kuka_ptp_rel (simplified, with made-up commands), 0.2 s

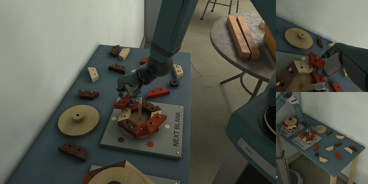R joints 74 36 131 -26 5, 208 -445 93, 6 -2 -100, 21 -98 3, 17, tips 18 24 124, 17 68 125, 7 45 63. Torso joints 759. Base. Camera 490 46 631, -42 -62 -66, -82 57 -1

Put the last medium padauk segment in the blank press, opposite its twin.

PTP_REL {A1 -0.03, A2 1.13, A3 -0.37, A4 -0.74, A5 0.01}
GRIP(2.2)
